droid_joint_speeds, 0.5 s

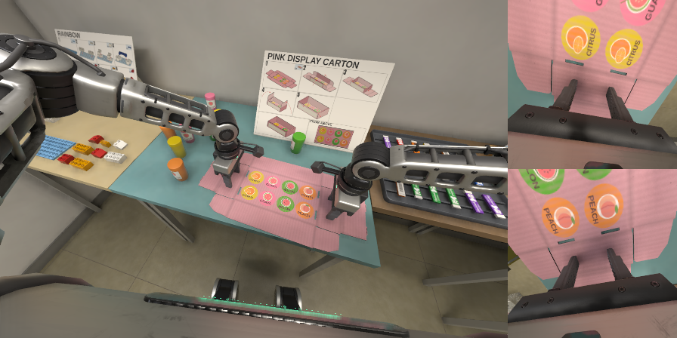R joints 81 52 -109 117 72 -70 -6, 357 -199 15, 0 0 -100, 97 -24 1, 53. L joints 93 26 -122 95 90 -59 -35, 434 111 15, 0 0 -100, -97 24 0, 54. Torso joints 413. Base. Head 6 52. Camera 114 7 479, 61 6 -79, 10 -99 0

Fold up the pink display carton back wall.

[0.01, -0.03, -0.05, 0.19, -0.09, -0.03, 0.19, 0.51, 0.07, 0.18, -0.07, 0.35, -0.18, 0.02, 0.25, 0.50, 0.002, 0.000, 0.000, 0.000, 0.00, 0.00]
